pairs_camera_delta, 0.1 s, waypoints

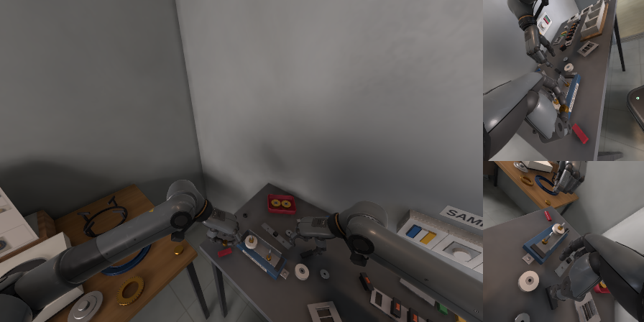R 207 280 529, 1 83 56, -86 -28 43, 33, tips 17 12 124, 27 80 125, 6 44 75, -13 40 66. L -49 262 516, 1 84 54, -100 3 -3, 4, tips 17 -31 108, 25 -58 109, 6 -44 65, -13 -42 58. Base. Camera 621, 0 -84 -54

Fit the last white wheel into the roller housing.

R: position x=-2 y=+47 z=-1 rotation rx=-0.5 ry=-5.1 rz=-3.2 grip=+1 thumb thumb_x=-1 thumb_y=+0 thumb_z=+0 index index_x=-1 index_y=+0 index_z=+0 middle middle_x=+0 middle_y=+0 middle_z=+0 ring ring_x=+0 ring_y=+0 ring_z=-1 | L: position x=+0 y=+0 z=+0 grip=-4 thumb thumb_x=+1 thumb_y=-3 thumb_z=-1 index index_x=+0 index_y=+3 index_z=-1 middle middle_x=+0 middle_y=+0 middle_z=+1 ring ring_x=+0 ring_y=+1 ring_z=+1 | base forward=+0 left=+0 turn_left=+0.0
